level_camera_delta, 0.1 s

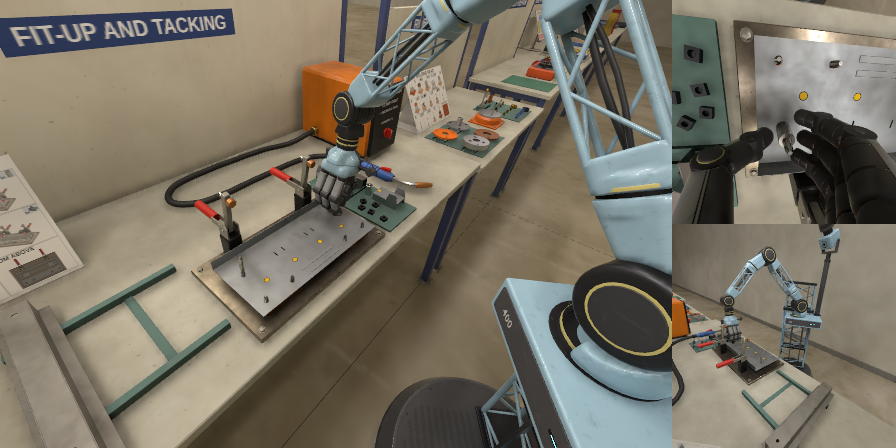R 31 546 751, -10 99 -12, -65 -16 -74, 31, tips 0 -26 175, 30 21 177, 0 28 178, -30 21 177. Base. Camera 1433, 3 64 77, 100 -5 0

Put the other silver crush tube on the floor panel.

R500500500500500500521t500487501i500514502m500510500r500515501 B500500500
